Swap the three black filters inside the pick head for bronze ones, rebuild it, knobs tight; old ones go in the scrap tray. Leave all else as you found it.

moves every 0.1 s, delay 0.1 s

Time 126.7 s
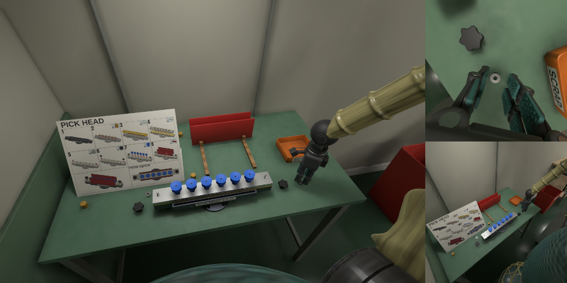C545 R590668375499600500547501588036e631507327 E478544

R492457499499499499500e470456486
R485459497499497500505e472462485
R473465495500494500500e478471488
R462474492500491500506e481481495
R453486491499490500500e477488507
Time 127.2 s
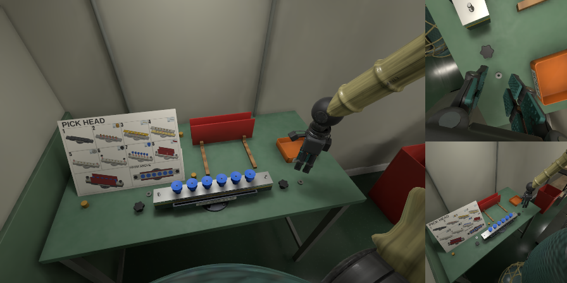C545 R579648373500600500539500592046e617489321 E478544

R446495490499489500505e471492517
R443499490500488500500e467494521
R443500489500487501504e465496522
R444500488500487501500e464497521
R444501489500488501505e463498520
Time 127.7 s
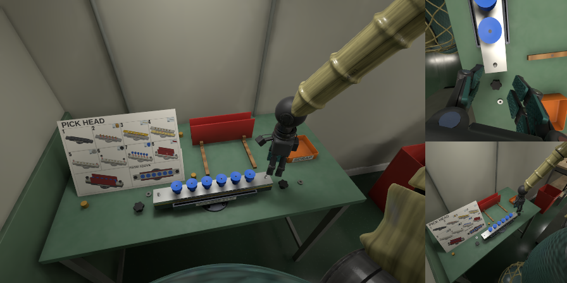C545 R549647367501600499517500599056e596484332 E478544

R443501489499488501500e462500519
R443500489499488501505e461500518
R444500489500488501500e461501516
R444500489500488501503e461502515
R447501490500488502500e464503514
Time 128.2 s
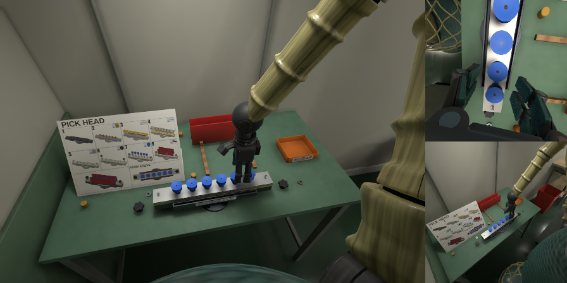C545 R519647361501600499494501600070e572483341 E478544

R452502492500489502500e467504512
R463509493500492501500
R475517495500495501500
R487525498
R496529500500499501503
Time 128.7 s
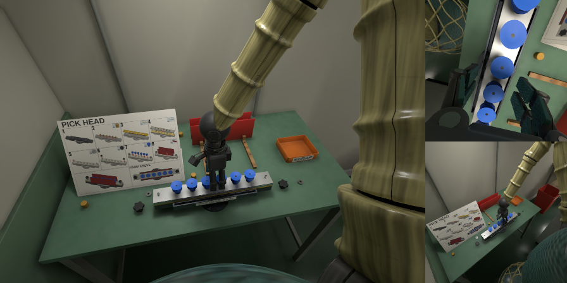C545 R502654358501600499481501598069e552487348 E478544

R500527500e470513512
R500521500e473510508
R500512499e483506504
R500505500500500500460e492502501
R500501500500500500460
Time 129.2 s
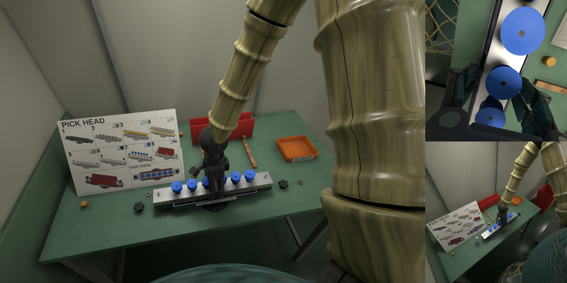C545 R502664358500600499481501598072e540492352 E478544

R500500500500500500460
R500500500500500500460
R500500499500500500490
R500500499500500500490
R500500500500500500490
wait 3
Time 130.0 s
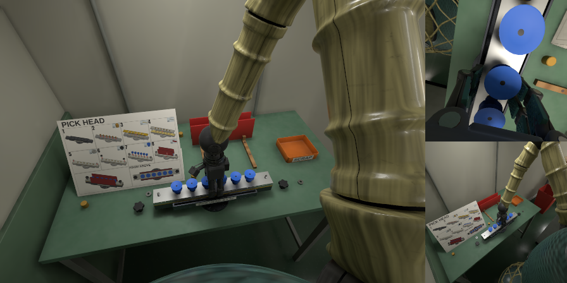C545 R502664358500600499481501598056e540492352 E478544

hold
R500488499
R500476500
R501468500
R504467501500501501500
R513472507500503501500e543489487
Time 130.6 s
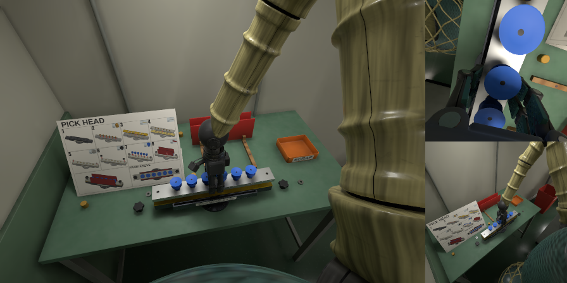C545 R502654358501600499481501598056e555487348 E478544

R522476514500505501500
R530487518500507500500
R535499521500508500500
R533505525500508500500e526510501
R529504530500509499500e520510502
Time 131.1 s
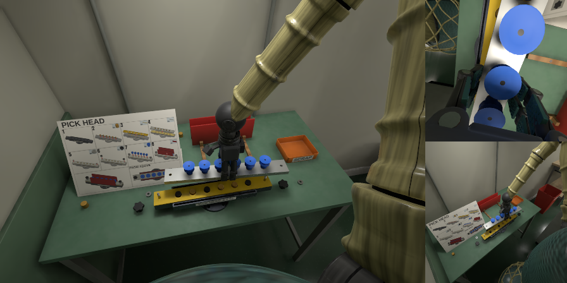C545 R517649367499600498492502600056e576489346 E478544

R522504534501509499500e517514506
R514504538501509500500e513516509
R505504541501509500500e506517512
R498504542501509500500
R494504541501508500500
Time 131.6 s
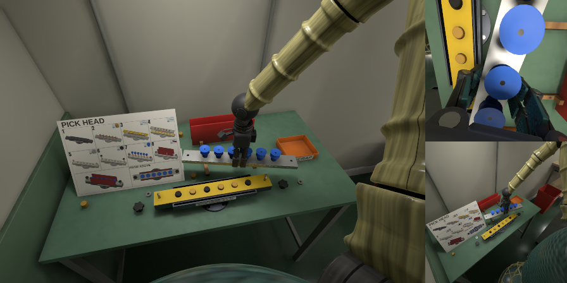C545 R525654388500600498511502599056e582498352 E478544

R492506539501506500500
R494515529501505500500
R496524518e486520518
R498528507501501500500e483517516
R499526501e484516514
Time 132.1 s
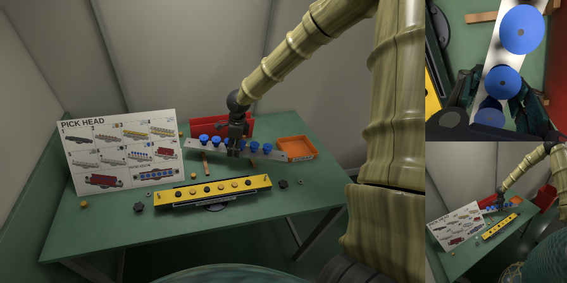C545 R523665404500600499520501598056e576509362 E478544

R499521498e486513511
R499515498e490510508
R499507499e494505504
R499504498500500500516e498503502
hold
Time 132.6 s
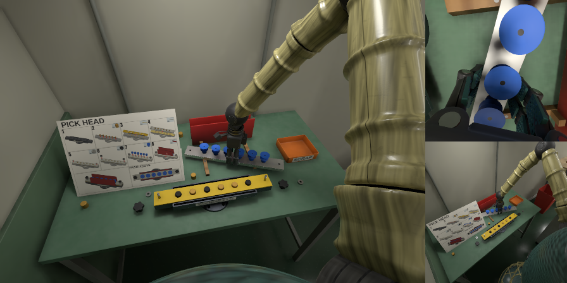C545 R523676404500600499520501598056e572514366 E478544

hold
R500500500
hold
hold
hold
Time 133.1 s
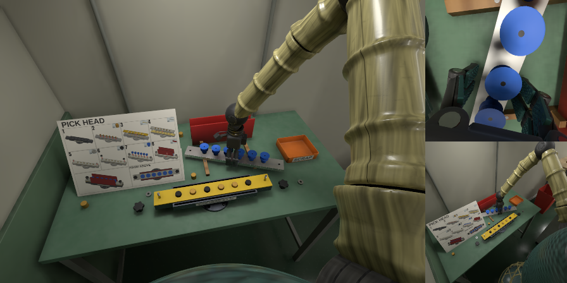C545 R523676404500600499520501598072e572515366 E478544

hold
hold
hold
R500500499
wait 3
R500484500
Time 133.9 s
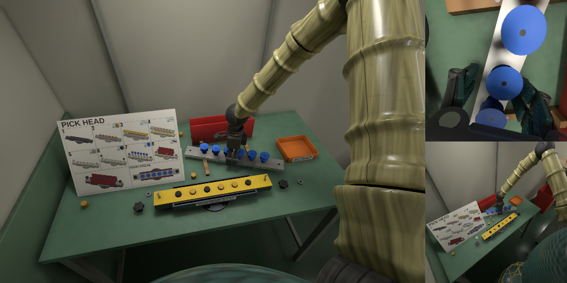C545 R523676404500600499520501598072e572514366 E478544

R500469499e514481486
R501462495500499500500e516477482
R502465490500497500491e516478481
R505476480500494500500e515481482
R509487468500490500482e512483483
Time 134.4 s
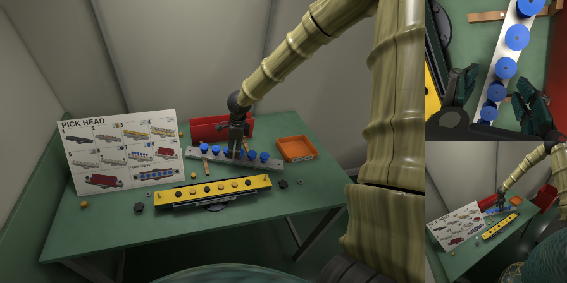C545 R524659399500600500516500599063e580503357 E478544

R512493456499487500500e510483483
R514495449499485500490
R514496448500484500500
R513497450500485499494
R511502459499488499500e493487490
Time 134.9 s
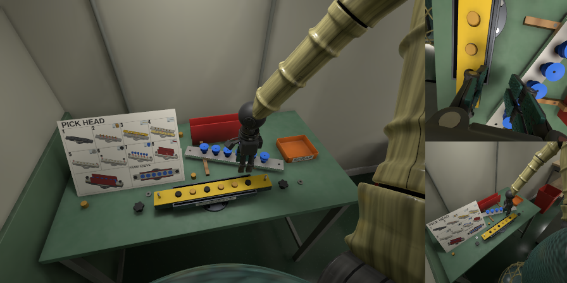C545 R531656373499600500488500599035e584493347 E478544

R508509469499491500500e488494498
R503515483499495500500
R501518494499498499500
R500513499
R500505500500500500464
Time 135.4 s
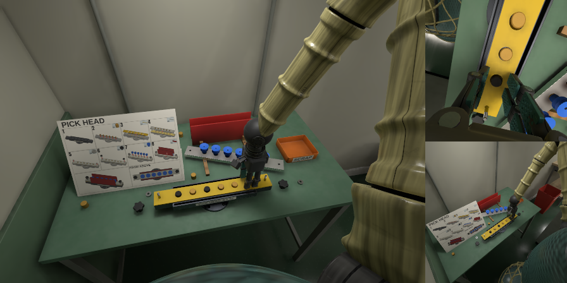C545 R534663364500600499479501598036e576493350 E478544

R500501499
hold
hold
hold
hold
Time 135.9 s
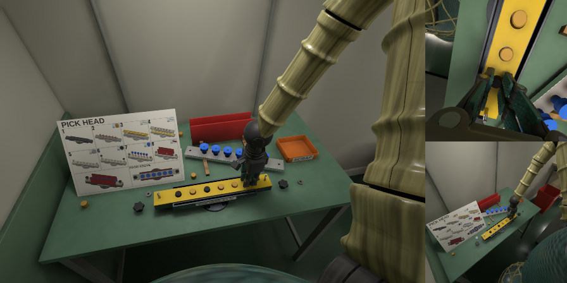C545 R534663364500600499479501598017e575493350 E478544

R502486501
R505474504
R514476511
R519487516
R512496511
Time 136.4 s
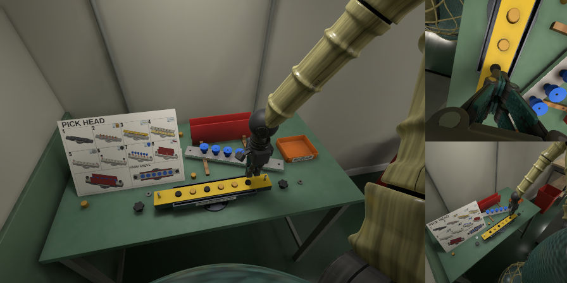C545 R539654369499600499479501598000e592492343 E478544

R503500503
hold
hold
hold
hold
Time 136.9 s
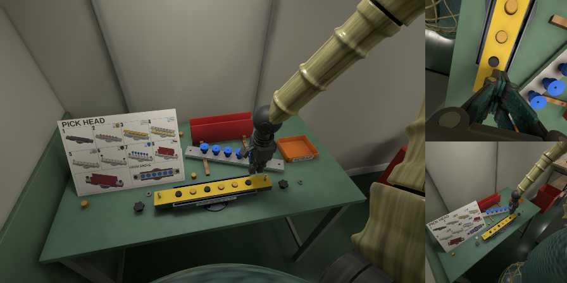C545 R540654369500600499479501598000e593492342 E478544

hold
hold
hold
hold
hold
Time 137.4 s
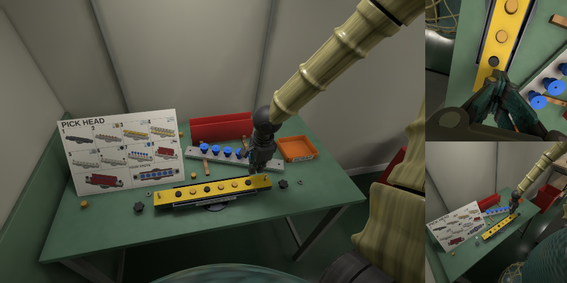C545 R540654369500600499479501598000e593492342 E478544

hold
hold
hold
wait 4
R494502495500500500536
R488504490
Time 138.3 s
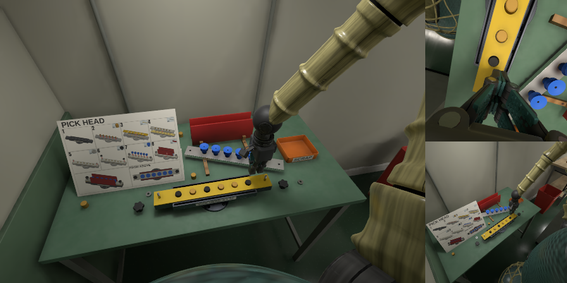C545 R540654369500600499479501598000e592492343 E478544

R486505489
R486506490
R491509493
R497512496
R500513499e485504509
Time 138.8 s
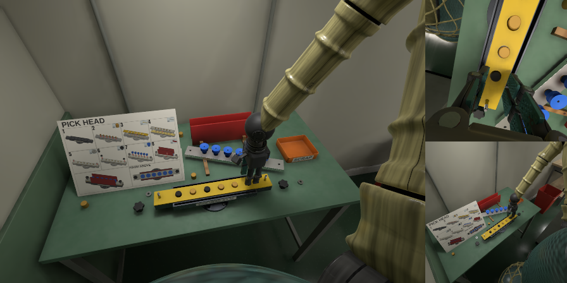C545 R534659364500600499479501598036e581492348 E478544

R499511500
R499508500
R500504500
hold
R500501500
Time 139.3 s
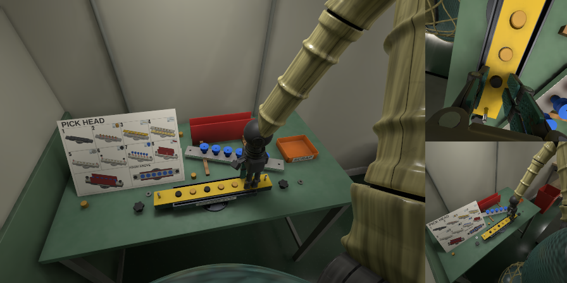C545 R534663364500600499479501598036e576493350 E478544

R499500500500500500464
hold
hold
R500500499
hold
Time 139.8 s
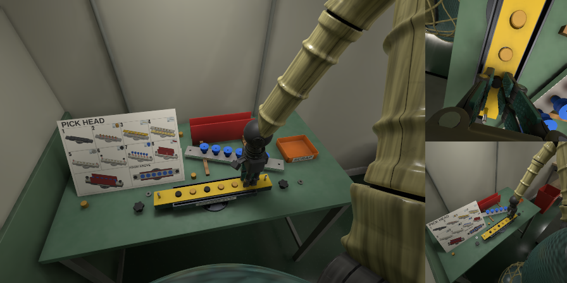C545 R534663364500600499479501598018e576494350 E478544

hold
R500485500
R503472502
R511474508
R520483516
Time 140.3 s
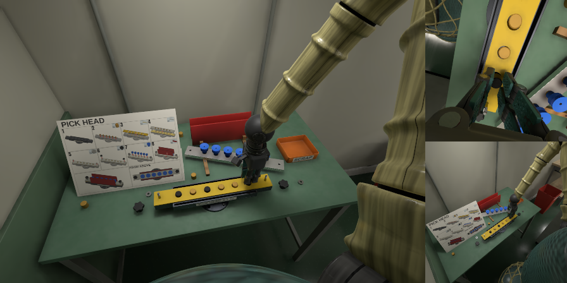C545 R535656365499600499479501598018e588491344 E478544

R528493526
R534500531e538513492
R538502532e534515493
R539501532e534516493
R539501533e532517493
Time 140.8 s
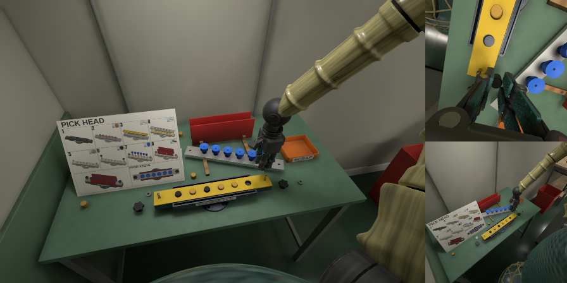C545 R552653380499600498479501598018e611499338 E478544

R539502534e528517494
R539502534
R539502534
R539502533
R538502533e517517498
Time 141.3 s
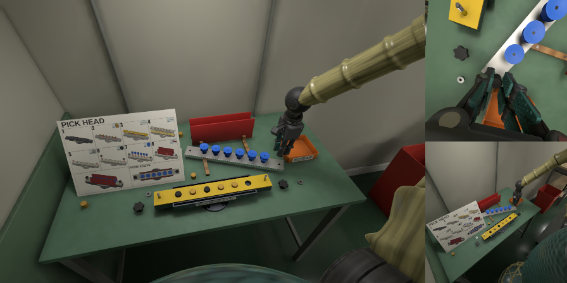C545 R574655399499600498479501598018e628511335 E478544

R534503530
R529505525
R520512516501500499500
R510516509
R503511504
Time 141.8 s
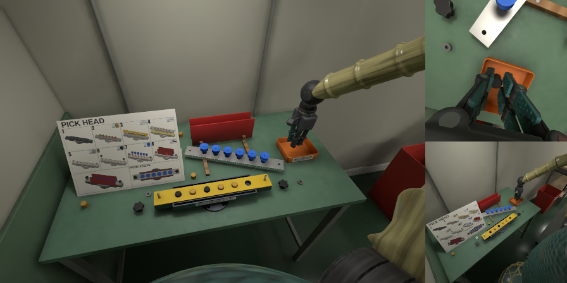C545 R590660412499600499479501598018e633520336 E478544

hold
hold
hold
hold
hold
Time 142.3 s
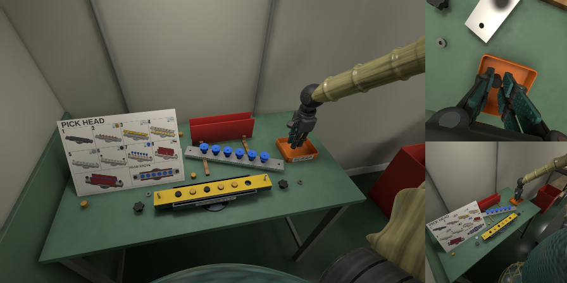C545 R590661413500600500479500598018e633521337 E478544

R501509501500501500500
R502518502500502500500e496509510
R501522502e495510512
R500521501e497510510
R500517499e498509508
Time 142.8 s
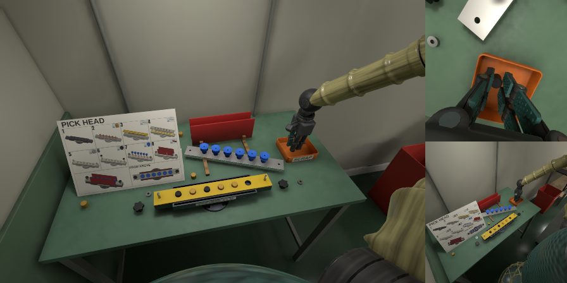C545 R591669414500600499480501598018e631525341 E478544

R499512499
R499507499
R499503500500500500514
hold
hold
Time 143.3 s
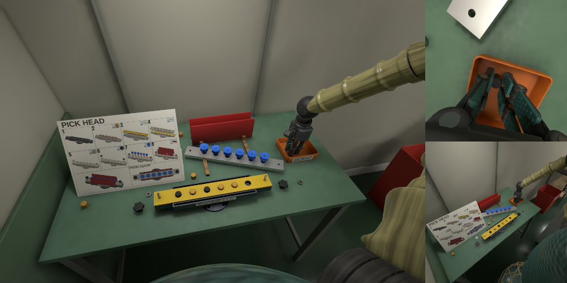C545 R591675414499600499480501598030e631528344 E478544

hold
R500499499
hold
hold
hold
R499484499
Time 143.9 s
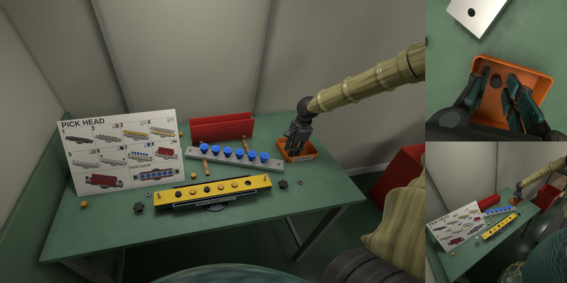C545 R591675414499600499480501598032e631528343 E478544

R496468498
R487460496e498476486
R477462493500499500500e491474490
R464473490500497500500
R453485485500496499500
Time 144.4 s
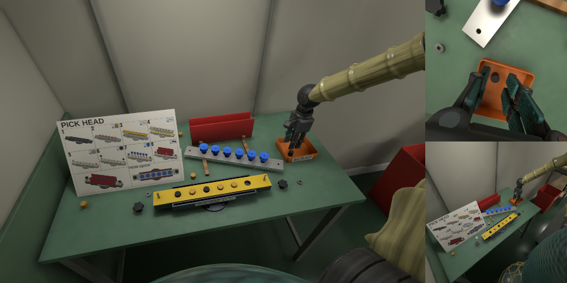C545 R583658412499600500479500598032e628516338 E478544

R448494483500496499500
R446499483499496500500e468487517
R446502483499497501500e465489519
R446503483500497501500e464490518
R445502483500496501500e463491517
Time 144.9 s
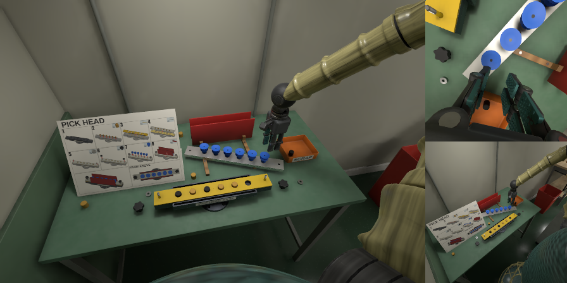C545 R555656402500600499472501596032e609508347 E478544

R444501482500496501503e461492517
R445501483500496501500e460493516
R446502483500496501500e458494515
R446502483500496501500e457495514
R445501483500496501500e456496512
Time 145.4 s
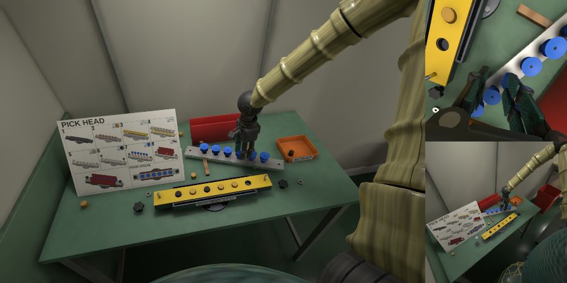C545 R526658393500600500465500594035e584503356 E478544

R445501483500496501500e455498511
R446501483500497501500e455499510
R447502484499497501500e456500508
R449502485499496501500
R458502487500497501500
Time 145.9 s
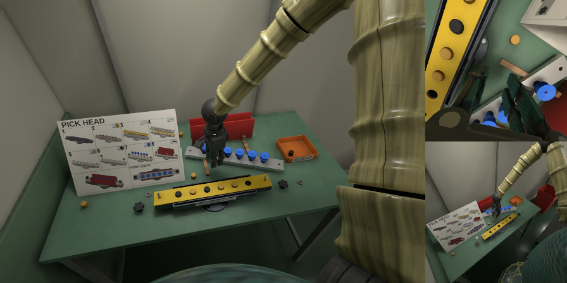C545 R496659383500600499458501591035e559502360 E478544

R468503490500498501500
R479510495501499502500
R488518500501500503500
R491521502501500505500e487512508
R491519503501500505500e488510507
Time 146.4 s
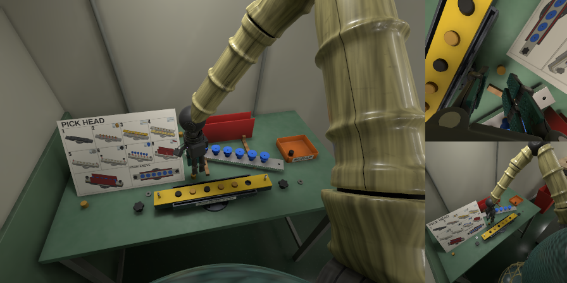C545 R483664380497600500456499590035e547506364 E478544

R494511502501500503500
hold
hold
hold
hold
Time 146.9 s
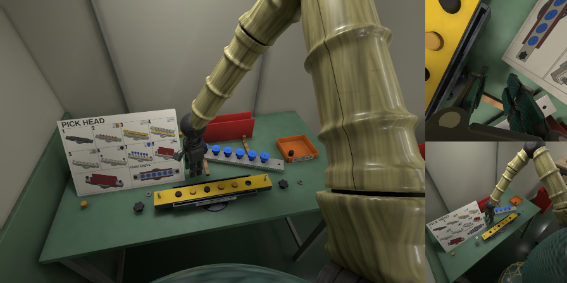C545 R481669381494600501456496590035e545508365 E478544

R500486500500500500503
R500472499500500500540
R500471499500500500540
R500480499500500500540
R499491501500500500530
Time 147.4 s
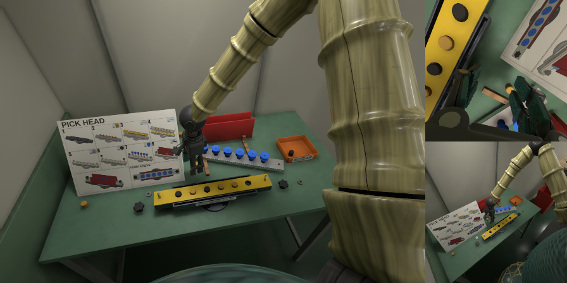C545 R481659381493600501456496590087e552503362 E478544

hold
hold
R500500499
hold
hold
